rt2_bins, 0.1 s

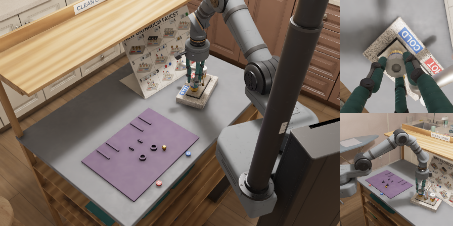R 631 50 103, 0 0 -100, 68 73 0, 37. Base. Camera -472 540 1072, 68 -23 -70, -32 -95 0

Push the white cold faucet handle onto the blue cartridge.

0 128 128 126 128 128 128 205 128 128 128
